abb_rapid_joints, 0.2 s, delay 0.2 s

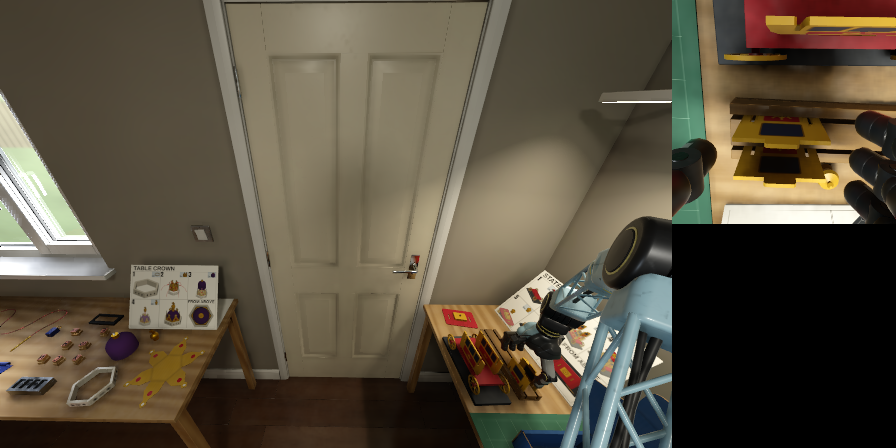R joints 27 42 0 102 1 35 -42, 662 -308 123, 2 0 -100, 97 24 2, 101, tips 0 -63 176, 30 61 178, 0 61 178, -30 61 178. Torso joints 543. Base. Camera 28 226 940, 85 23 -47, 25 -97 0
MoveAbsJ [27.2,41.5,-0.1,102.1,0.7,35.5,-41.8], vmax, fine, tool0;
g_MoveTo 101.2;
Set_thumb [0.0,-63.5,175.7];
Set_index [30.3,60.8,178.1];
Set_middle [0.0,61.1,178.1];
Set_ring [-30.3,61.2,178.2];
Set_torso [542.7];
Set_base [0.0,0.0,0.0];

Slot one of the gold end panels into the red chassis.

MoveAbsJ [28.0,44.2,0.6,102.0,1.2,33.0,-42.5], vmax, fine, tool0;
g_MoveTo 102.0;
Set_thumb [0.0,-63.9,175.6];
Set_index [30.3,61.2,178.0];
Set_middle [0.0,61.5,178.1];
Set_ring [-30.3,61.6,178.2];
Set_base [0.1,0.0,0.0];
